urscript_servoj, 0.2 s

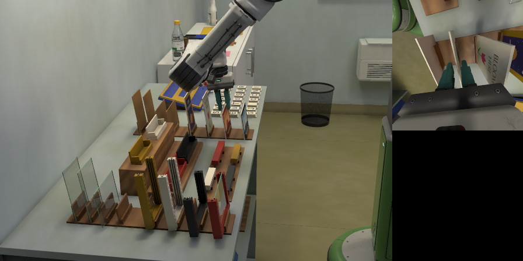R joints -11 42 93 98 -51 -94 0, 528 -323 113, -14 -1 -99, 99 4 -14, 20. Torso joints 557. Base. Camera 187 1586 778, 21 -91 -37, -98 -22 -3
servoj([-0.1917, 0.7384, 1.6286, 1.7112, -0.8819, -1.6334, 0.0026])
rq_move(200)
set_torso([0.557])
set_base([0.000, 0.000, 0.0000])

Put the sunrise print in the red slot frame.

servoj([-0.1926, 0.7371, 1.6277, 1.7115, -0.8811, -1.6339, -0.0014])
rq_move(210)
set_base([0.000, 0.000, -0.0001])
